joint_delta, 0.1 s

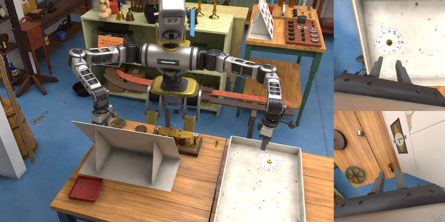R joints 106 48 -112 97 -80 79 -33, 468 -240 72, -1 0 -100, 98 -20 -1, 28. L joints 96 68 -92 71 91 -94 -107, 465 499 104, 0 -1 -100, 95 -33 0, 36. Torso joints 305. Base. Camera 1556 278 1049, -79 -16 -59, -19 98 0

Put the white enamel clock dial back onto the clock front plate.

R482500488498482479419500 L466490496429495535524500
